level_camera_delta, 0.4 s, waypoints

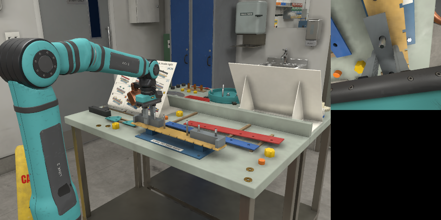R -80 417 1200, 0 100 0, -67 0 -74, 30. Base. Camera 477, -1 30 96, 100 3 0

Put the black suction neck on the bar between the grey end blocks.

R500500499500500500510 B500500500
